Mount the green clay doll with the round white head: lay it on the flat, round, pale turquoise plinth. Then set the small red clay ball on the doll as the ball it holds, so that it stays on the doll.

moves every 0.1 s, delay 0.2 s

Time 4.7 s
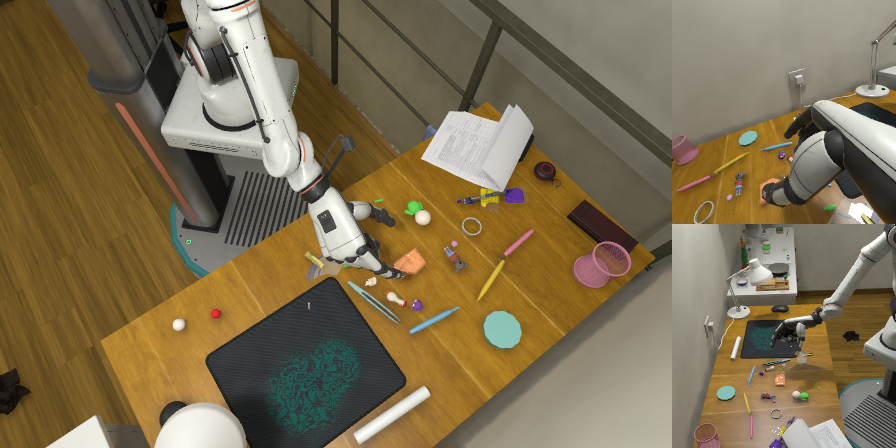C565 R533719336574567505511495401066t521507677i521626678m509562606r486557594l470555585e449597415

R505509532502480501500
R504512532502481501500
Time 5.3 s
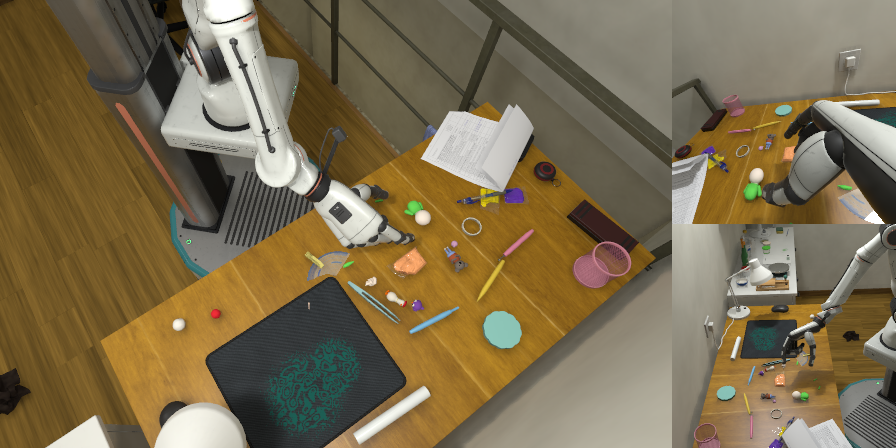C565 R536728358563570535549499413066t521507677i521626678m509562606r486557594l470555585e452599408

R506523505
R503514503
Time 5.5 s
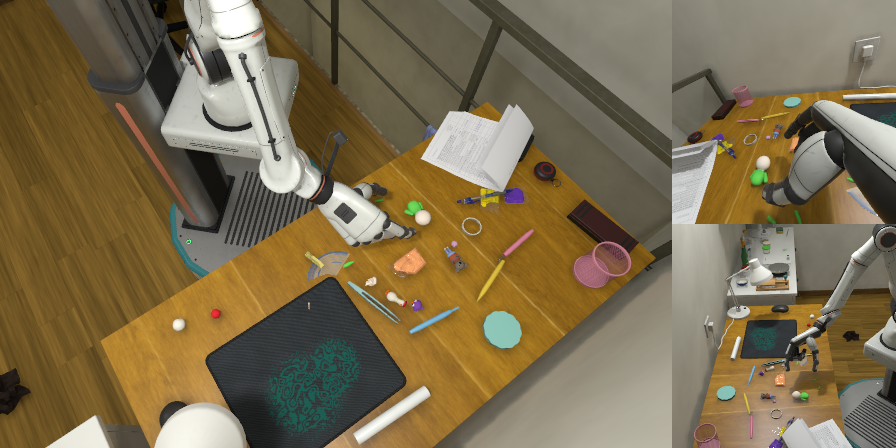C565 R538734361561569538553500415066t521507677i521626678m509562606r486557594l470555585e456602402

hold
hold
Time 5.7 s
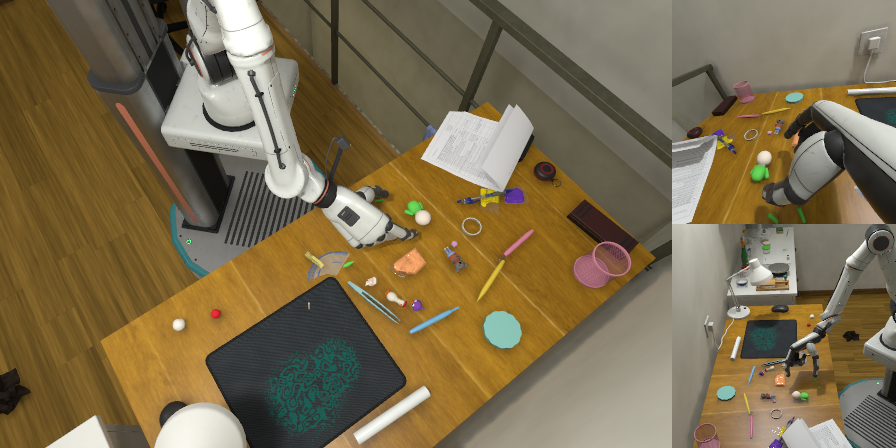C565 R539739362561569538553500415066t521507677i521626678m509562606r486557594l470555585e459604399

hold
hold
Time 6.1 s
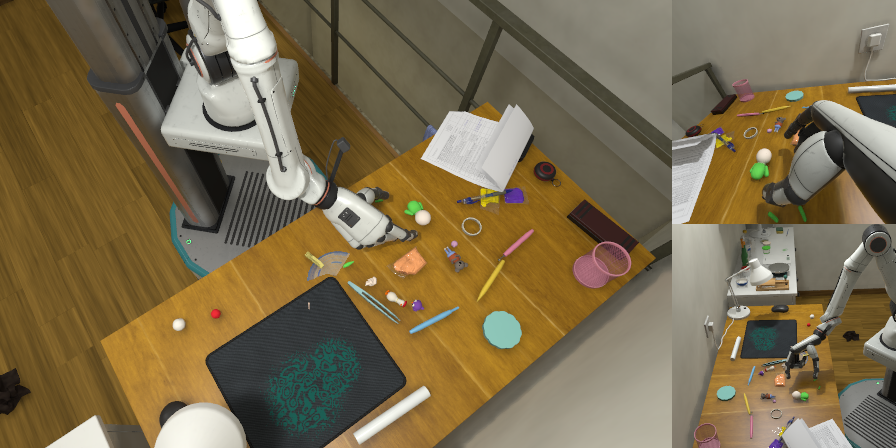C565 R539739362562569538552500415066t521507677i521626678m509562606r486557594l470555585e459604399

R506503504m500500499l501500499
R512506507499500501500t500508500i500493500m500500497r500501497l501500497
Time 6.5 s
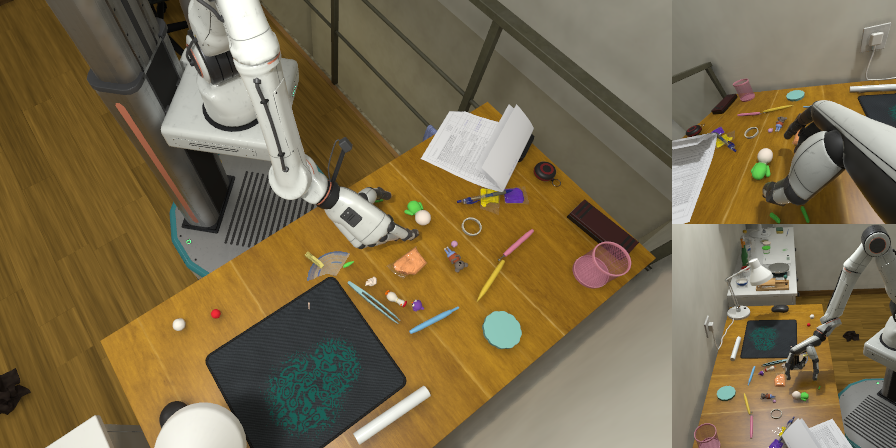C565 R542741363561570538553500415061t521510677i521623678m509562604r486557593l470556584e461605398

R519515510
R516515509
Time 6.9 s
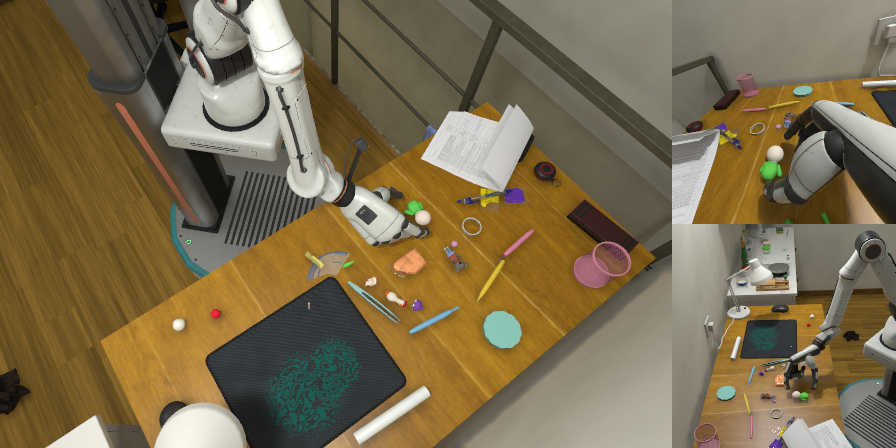C565 R550748367561570537553499415062t521510677i521624678m509562605r486557594l470555585e469610395

R506509505
R504507504
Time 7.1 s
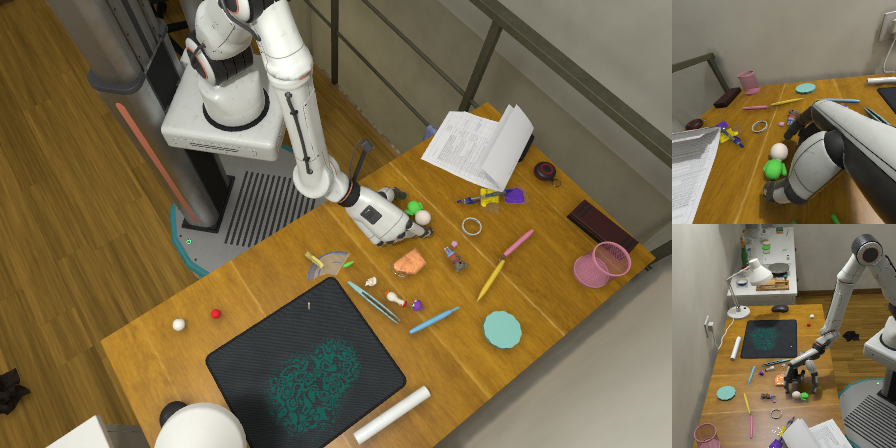C565 R552750368561570537553499415062t521510677i521624678m509562605r486557594l470555585e472612394

hold
hold
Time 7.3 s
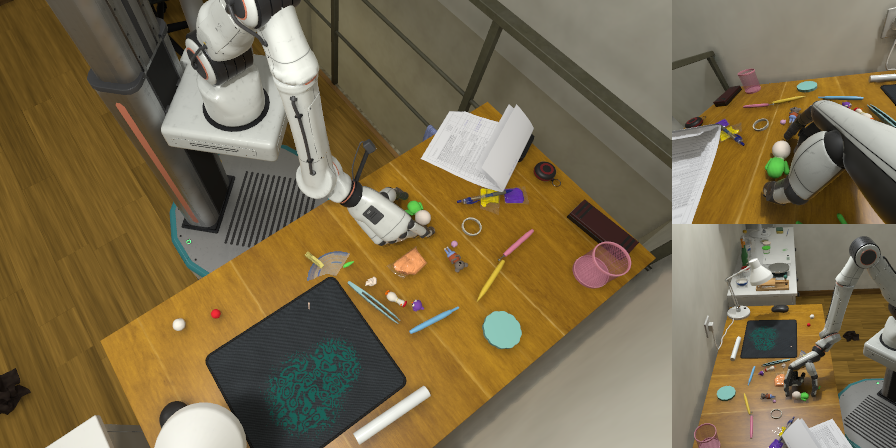C565 R554752369561570537553499415062t521510677i521624678m509562605r486557594l470555585e474613393

hold
hold
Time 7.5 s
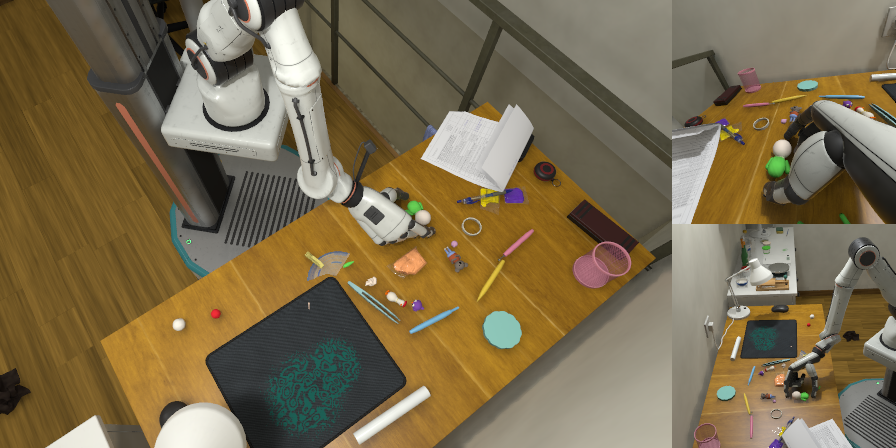C565 R554752369561570537553499415062t521510677i521624678m509562605r486557594l470555585e474613393

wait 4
Rt500503500i500497500
Rt500509500i500492500
Rt500511500i500489500
Rt500501500i500499500
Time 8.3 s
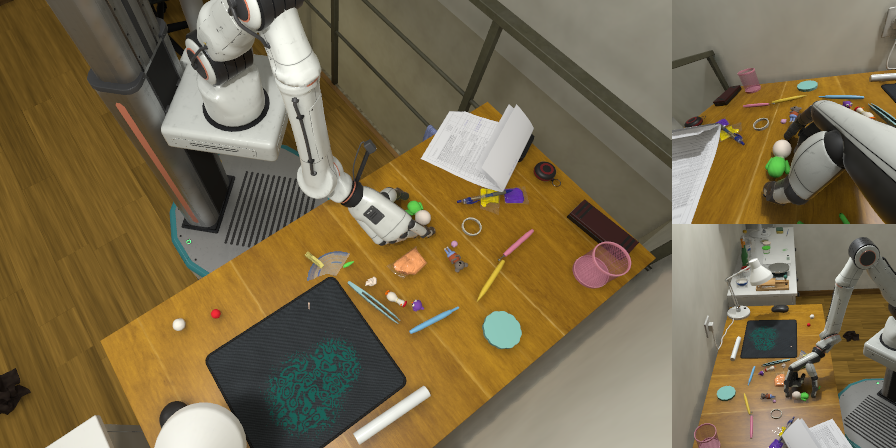C565 R554752369561570537553499415060t521511677i521622678m509562605r486557594l470555585e474613393

Rt500501500i501500500m500500499r500500499l500500499
Rt500503500i500497500m501500500r499500500l501500500
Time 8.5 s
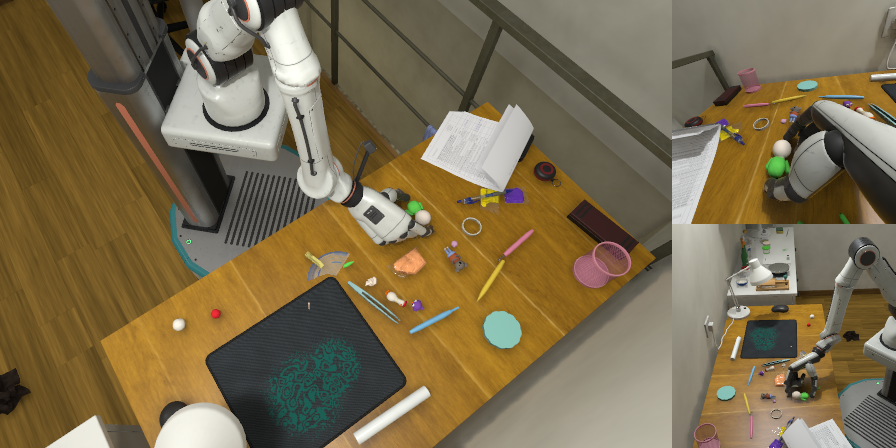C565 R554752369561570537553499415048t521519677i521615678m509562605r486557594l470555585e474613393

Rt500501500i500497500m500500499r500500499l500500499
Ri500498500m500500499
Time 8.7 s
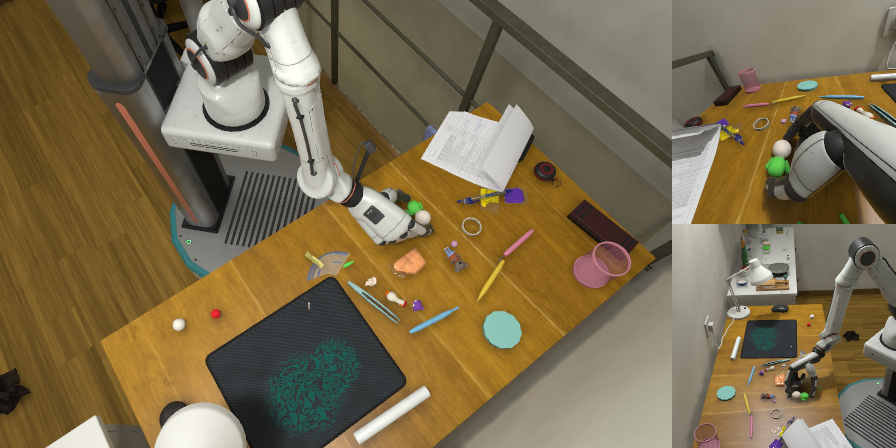C565 R554752369561570537553499415051t521517677i522617678m509562605r486557593l470555584e474613393

Rt500499500m500500501r500500501l500500501
Rt500502500i500499500m500499500r499500500l501500500
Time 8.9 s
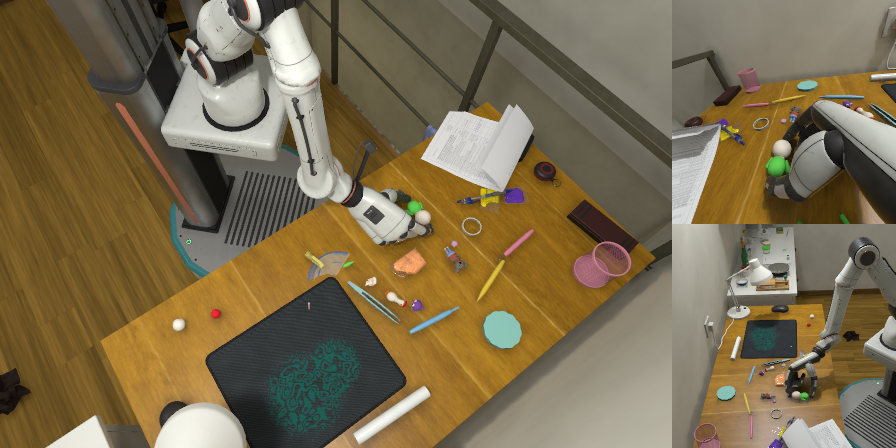C565 R554752369561570537553499415048t521518677i521614678m509562605r486557593l470555584e474613393

Rt500502500m500500499r500500499l501500499
hold
Ri500499500
Rm500500499r500501499
hold
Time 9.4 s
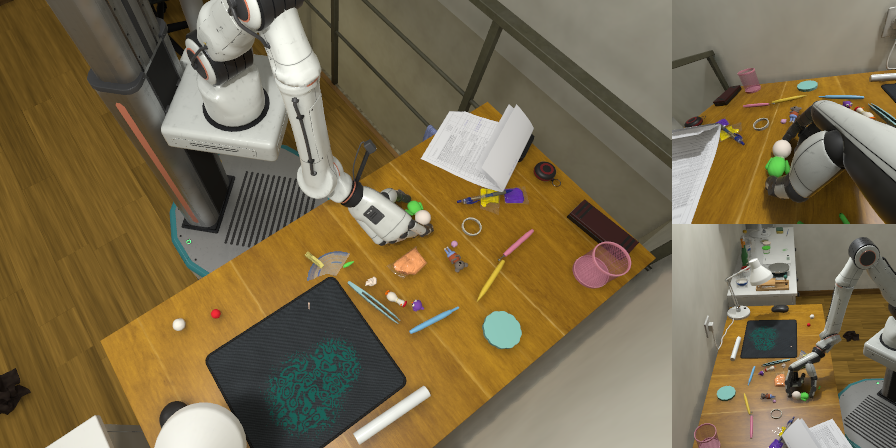C565 R554752369561570537553499415047t521519677i521614678m509562603r486557592l470555583e474613393

R500497500l500500499
R500492500i500498500
R500486500
R500480499
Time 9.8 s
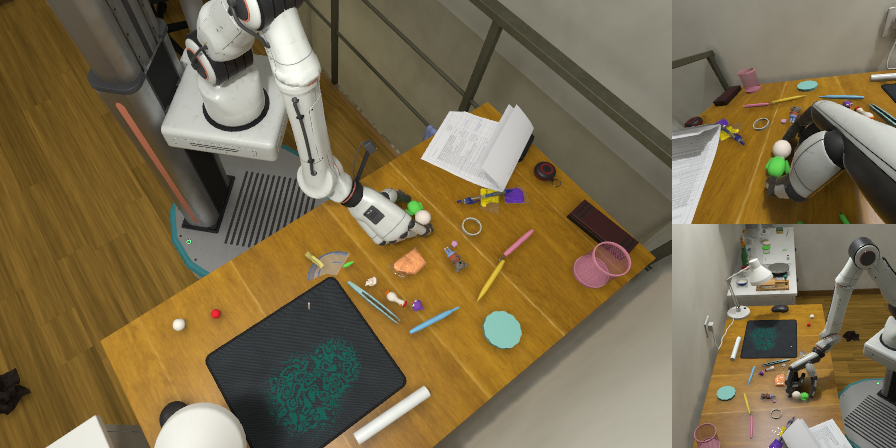C565 R554752369561570537553499415047t521519677i521613678m509562603r486558591l470556583e474612394

R502475497t500502500
R503474495
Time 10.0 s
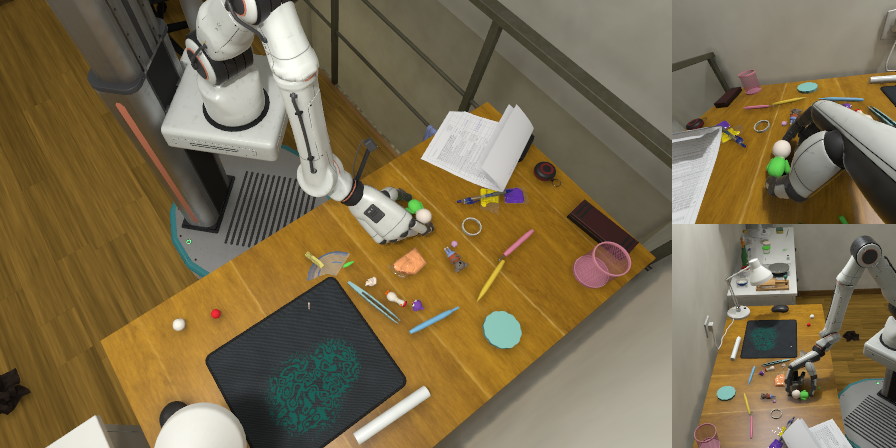C565 R554748369561570537552499415047t521519677i521613678m509562603r486558591l470556582e471610397

R503478494
R502487496
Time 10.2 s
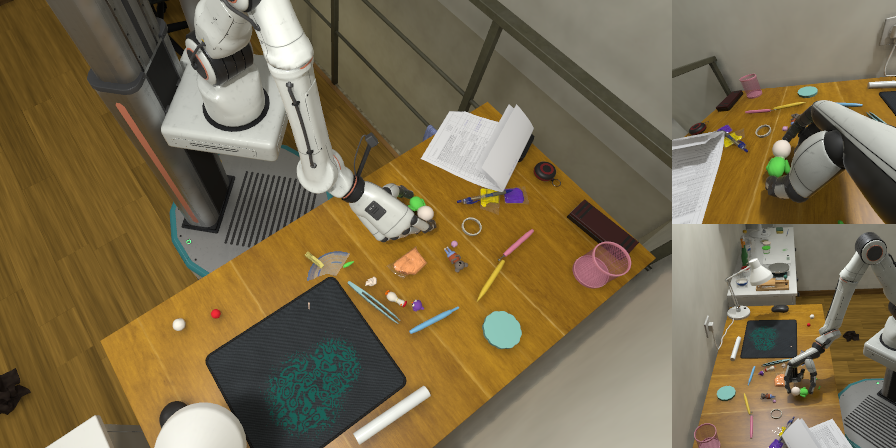C565 R554743368561570537552499415047t521519677i521613678m509562603r486558591l470555582e468606401

hold
hold
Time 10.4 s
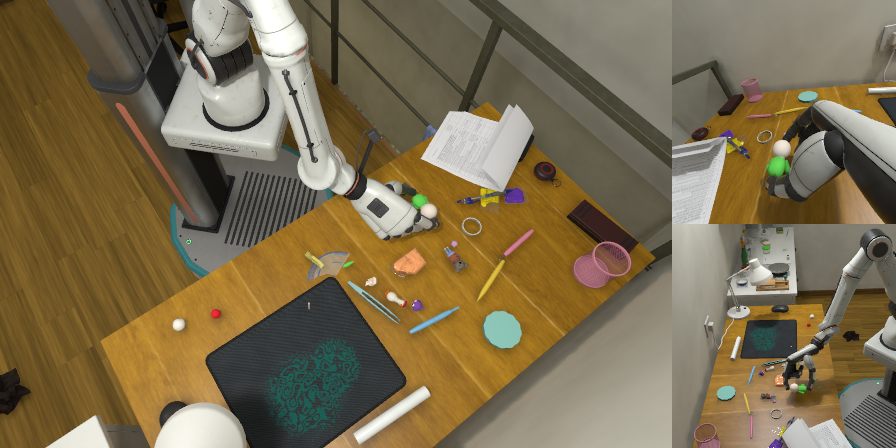C565 R555739367561570537552499415046t521520677i521613678m509562603r486558591l470555582e466605403

R500499499
R503497493500501499500
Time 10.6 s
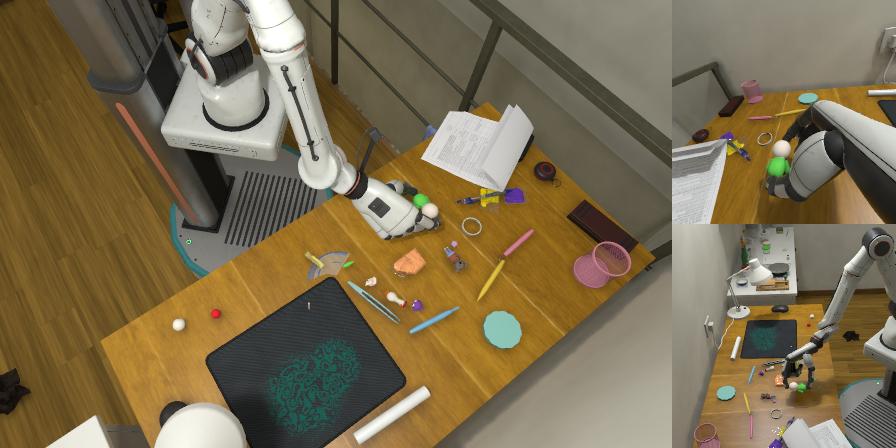C565 R555738367561570537553499415046t521520677i521613678m509562603r486558591l470555582e466605403

R508494486500502498500
R512492478502502497500
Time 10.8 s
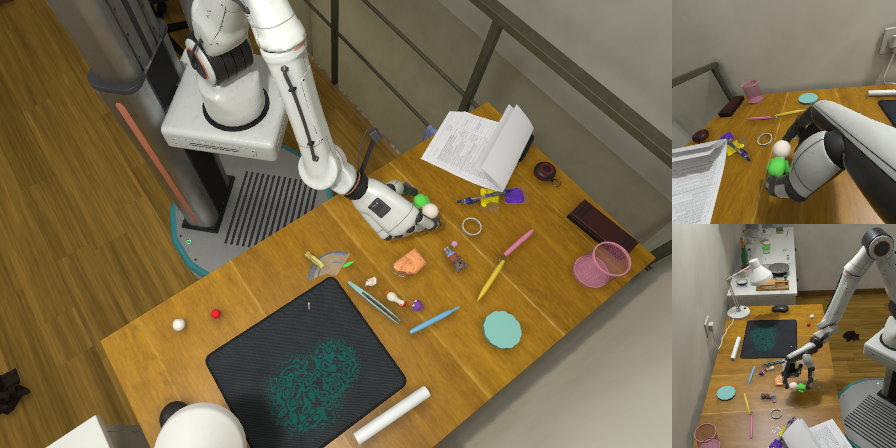C565 R556738366562570537552499415046t521520677i521613678m509562603r486558591l470555582e466605402

R514491472503502495500
R517490465504503493500
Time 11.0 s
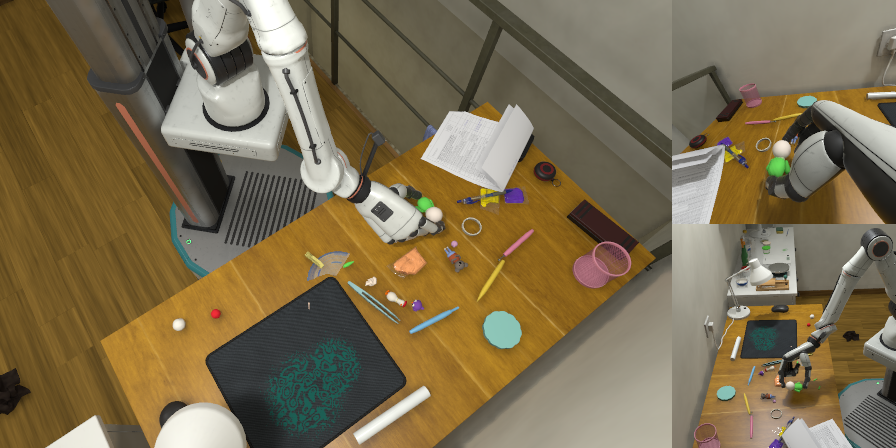C565 R559736361564568537551499414046t521520677i521613678m509562603r486558591l470555582e467606401

R521490460504504492500
R523491458502504495500
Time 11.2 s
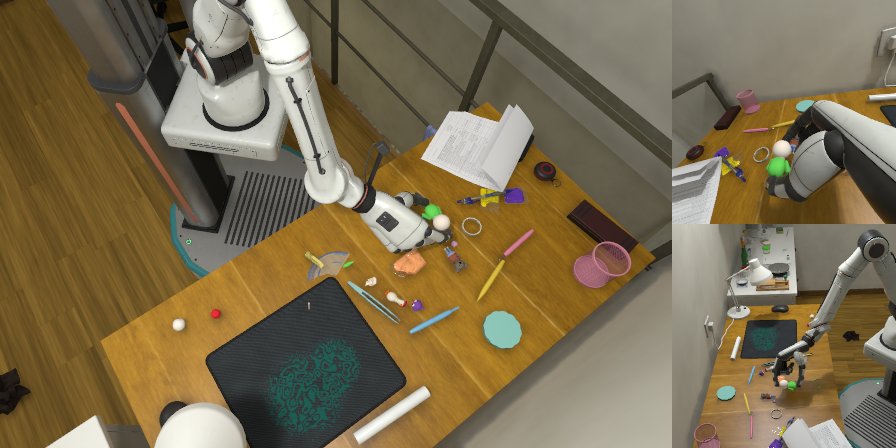C565 R563734354568563538549499413046t521520677i521613678m509562603r486558591l470555582e468608397

R524493458500505498500
R524494457499505499500
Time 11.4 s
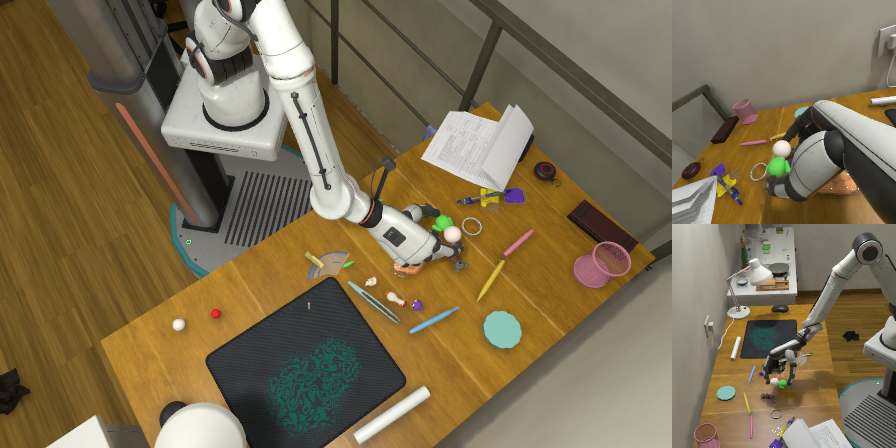C565 R568732345571560538547499412046t521520677i521613678m509562603r486558591l470555582e470612392

R524497456499505499500
R524501456500505500500
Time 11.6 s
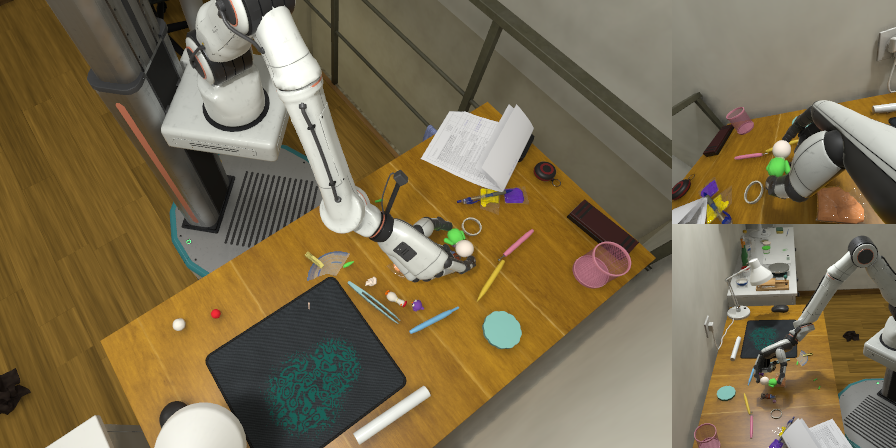C565 R574731335572559536545499411046t521520677i521613678m509562603r486558591l470555582e472615389

R524504457499505500500
R524507459498506502500
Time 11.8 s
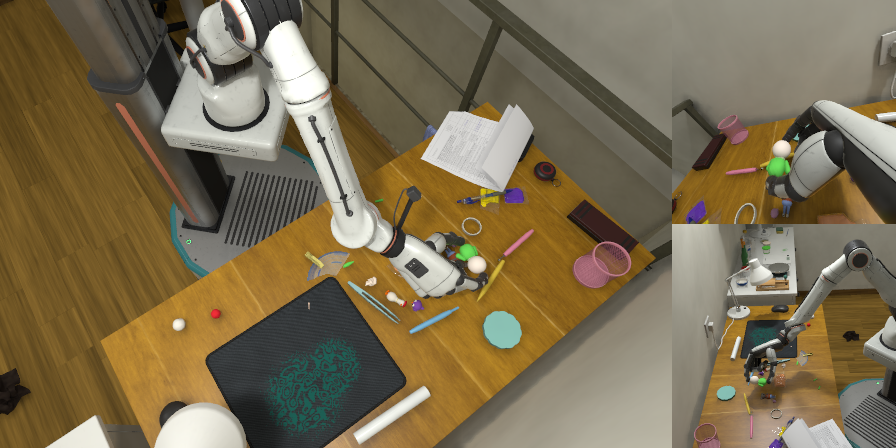C565 R579731326573559534542500409046t521520677i521613678m509562603r486558591l470555582e475619385

R523510461497506504500
R522511465496505506500
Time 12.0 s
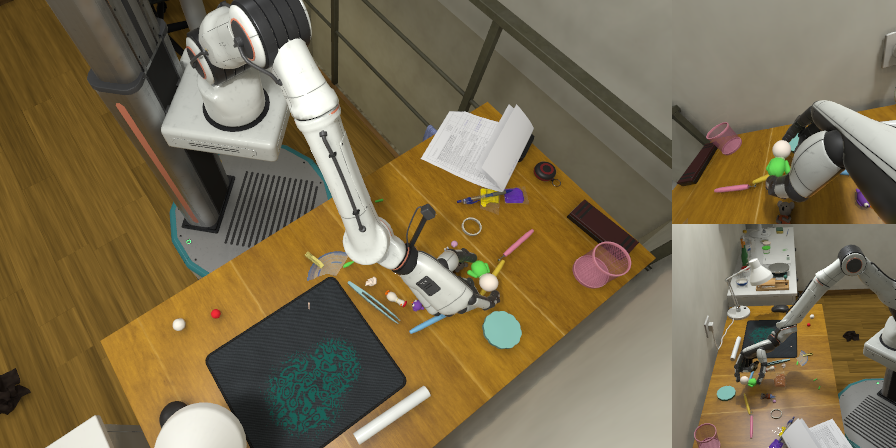C565 R584733316574560532540500408046t521520677i521613678m509562603r486558591l470555582e478624381

R519511469496505507500
R516510474496504506500
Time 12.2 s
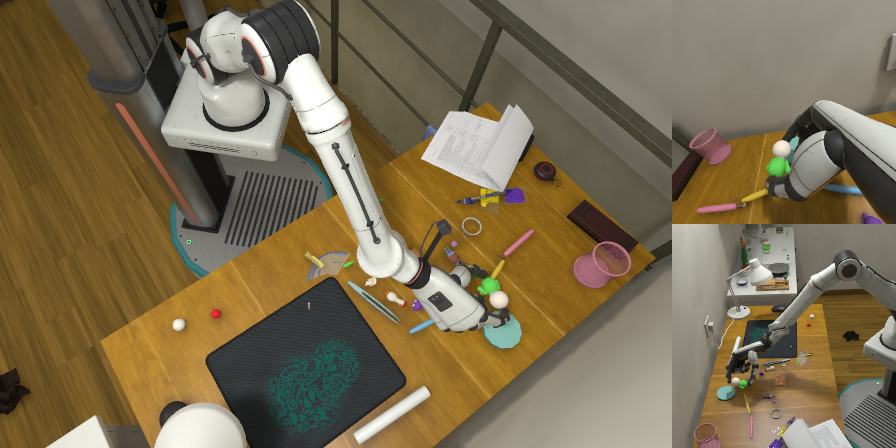C565 R589736308572563529537500407046t521520677i521613678m509562603r486558591l470555582e481629378

R513509479497503505500
R510507484498503503500
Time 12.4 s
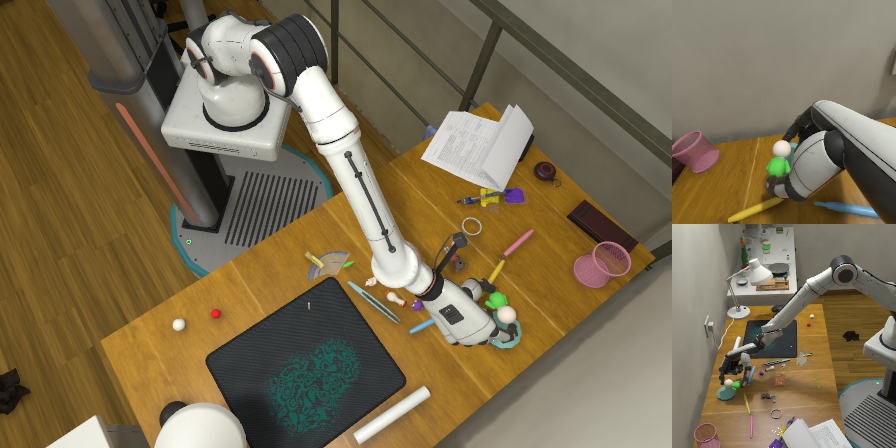C565 R593739302569567526535499406046t521520677i521613678m509562603r486558591l470555582e484634377

R507505489
R504502495
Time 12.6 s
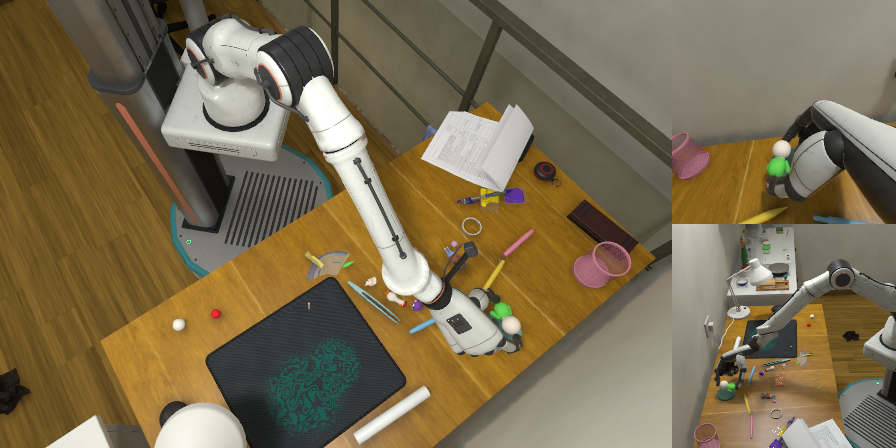C565 R595741298568569524534499406046t521520677i521613678m509562603r486558591l470555582e485637375

R501500499499502500500i500498500
R500497501
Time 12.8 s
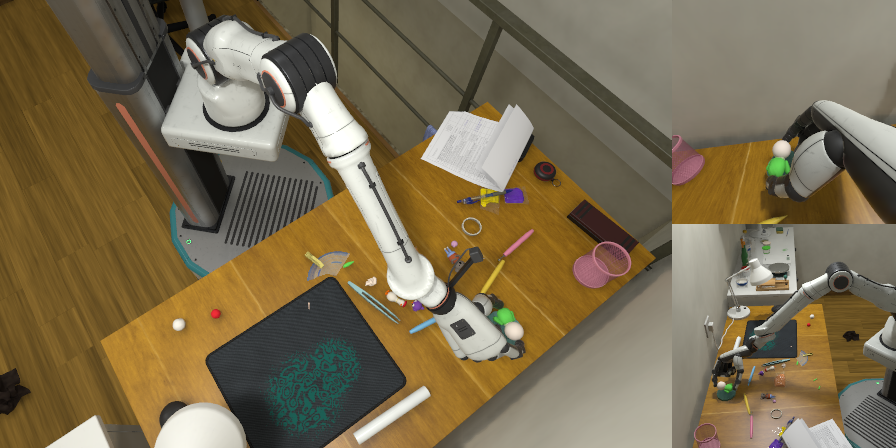C565 R596742296568569524533499406046t521520677i521613678m509562603r486558591l470555582e486639374

hold
Rt500502500
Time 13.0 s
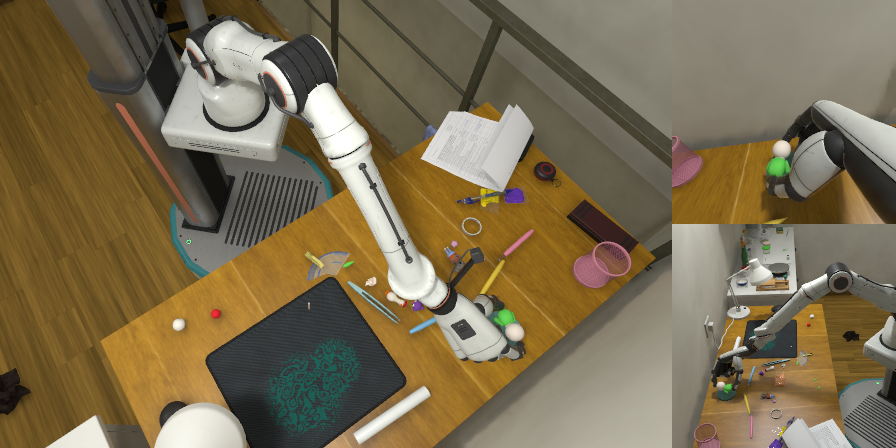C565 R596742296568570522532499405046t521520677i521612678m509562603r486558591l470555582e486638375

hold
hold
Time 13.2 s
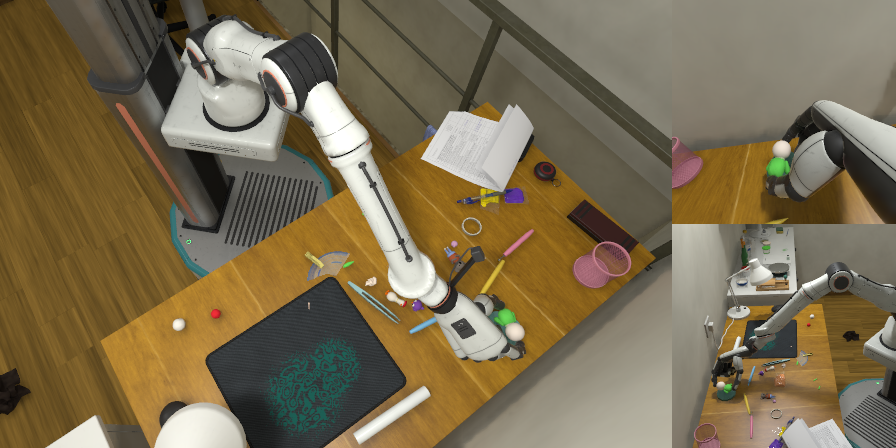C565 R596742296568570522532499405046t521520677i521612678m509562603r486558591l470555582e486638375

R499499502
hold
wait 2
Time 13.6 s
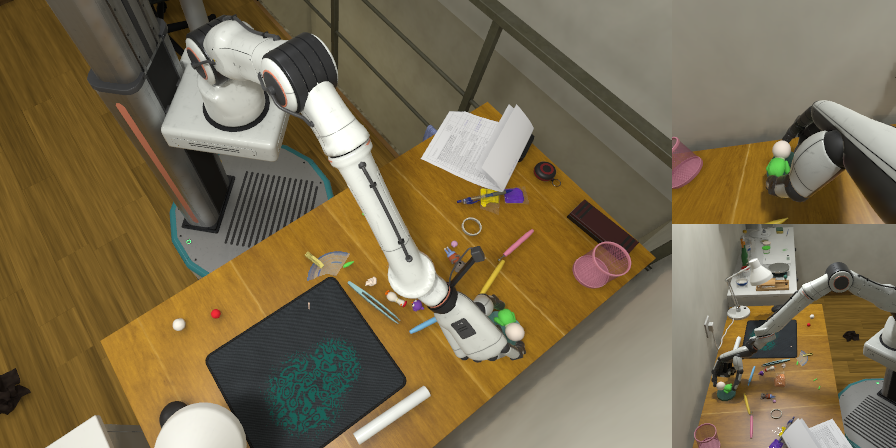C565 R596742296568570522532499405045t521520677i521612678m509562603r486558591l470555582e486638375

R498504500
R498508499500499500500
R498511499
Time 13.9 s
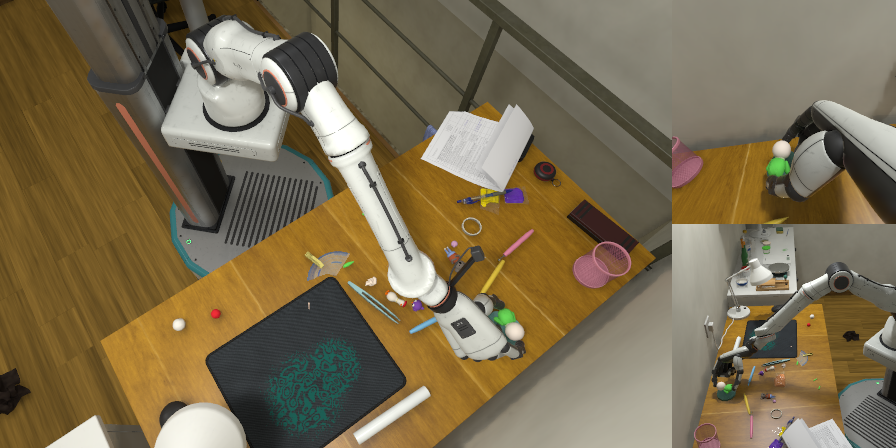C565 R596742296568570522532499405045t521520677i521612678m509562603r486558591l470555582e487638375

R499509499
R499507501
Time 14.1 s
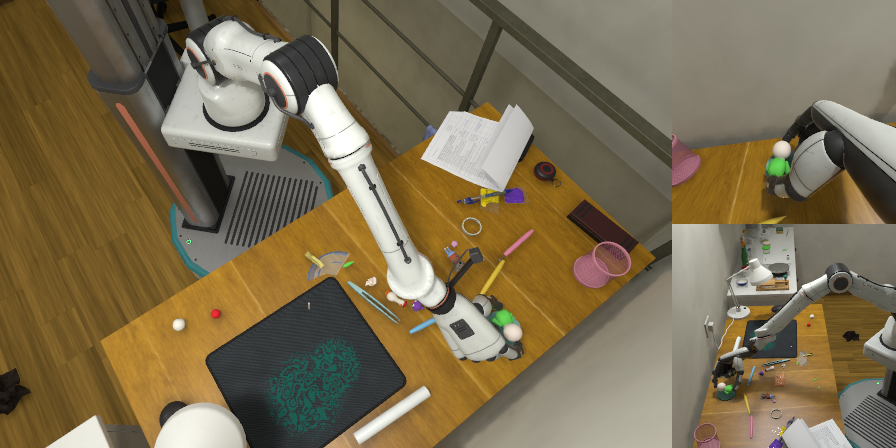C565 R596745296568570523533499406045t521520677i521612678m509562603r486558591l470555582e487640374

R500504501
R500502501
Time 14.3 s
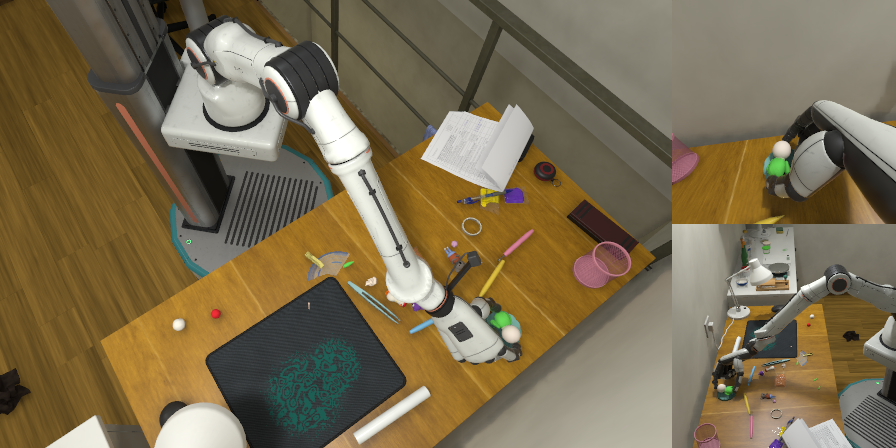C565 R595747296568570523533499406045t521520677i521612678m509562603r486558591l470555582e487642373

hold
hold
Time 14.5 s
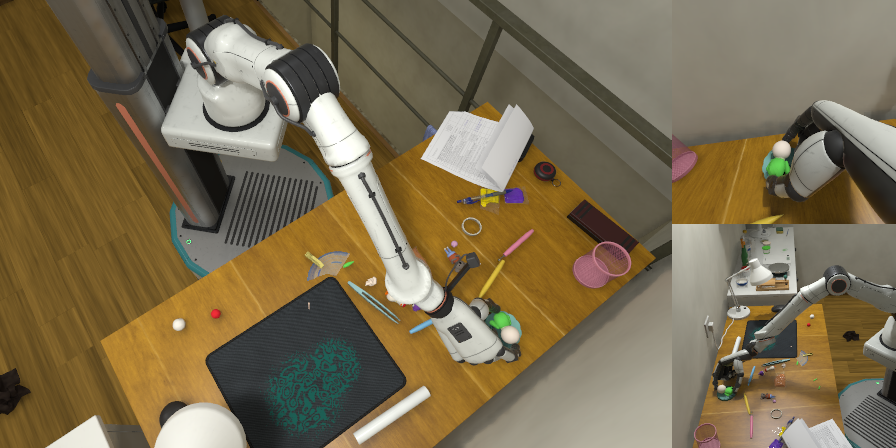C565 R596748296568570523533499406045t521520677i521612678m509562603r486558591l470555582e487642373

hold
Rt500501500i500499500
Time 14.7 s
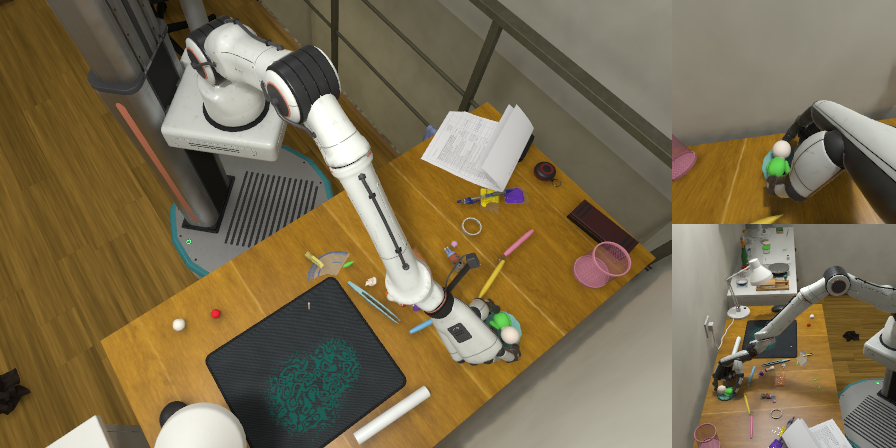C565 R596748296568570523533499406045t521520677i521612678m509562603r486558591l470555582e487642373

Rt500496500i500504500m500500501r500500501l500500501
Rt500491500i500510500m500500502r500499502l500500502
Rt500489500i500511500
Rm500500502r500500502
